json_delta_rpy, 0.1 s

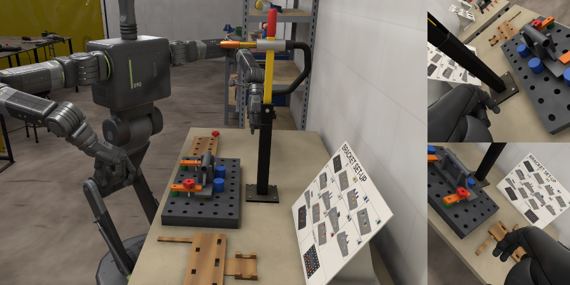R 377 -380 172, 0 0 -100, 64 77 0, 42, tips 15 18 124, 24 75 125, 6 75 125, -10 40 66, -22 39 59. L 382 288 143, -1 0 -100, -64 77 0, 35, tips 15 -12 124, 15 -81 126, 6 -43 74, -10 -40 66, -21 -39 60. Base. Camera 1176 -889 670, -60 70 -39, 76 65 0

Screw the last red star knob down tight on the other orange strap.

{"right": {"position": {"x": 1.9, "y": 1.3, "z": -0.2}, "rotation": {"roll": -0.1, "pitch": 0.2, "yaw": 0.0}}, "left": {"position": {"x": 1.8, "y": 1.3, "z": -1.1}, "rotation": {"roll": -0.1, "pitch": 0.1, "yaw": 0.0}, "grip": 0.36}, "base": {"forward": -8.5, "left": -5.5, "turn_left": 0.8}}
